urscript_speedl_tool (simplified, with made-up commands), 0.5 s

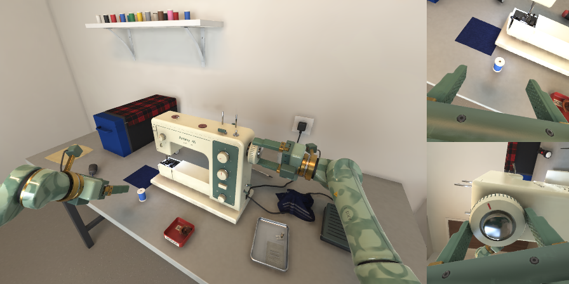R 130 303 476, -86 0 52, 18 94 30, 78. L -309 400 440, 24 64 73, 95 0 -32, 90. Base. Head 19 29. Camera 551, 0 49 87, 100 0 0

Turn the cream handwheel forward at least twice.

right: speedl(in_tool([0.000, 0.000, 0.000, 0.01, 0.00, -0.01]), a=5)
right: rq_move(43)
left: speedl(in_tool([0.000, 0.000, 0.000, 0.00, 0.00, 0.00]), a=5)
left: rq_move(46)
set_base([0.000, 0.000, 0.000])
set_head([0.00, 0.00])
